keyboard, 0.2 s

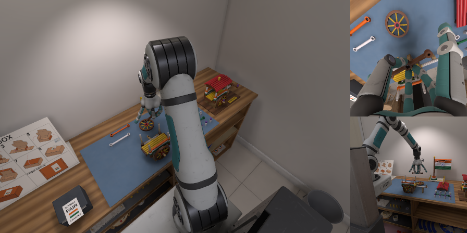R -123 694 641, 0 100 1, 76 1 -65, 16, tips 0 -16 146, 94 -30 144, 9 13 146, -9 13 146, -95 -31 143. Base. Camera 887, 0 74 67, 100 0 0

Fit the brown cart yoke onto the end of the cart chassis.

> d25 r12 q12 x15
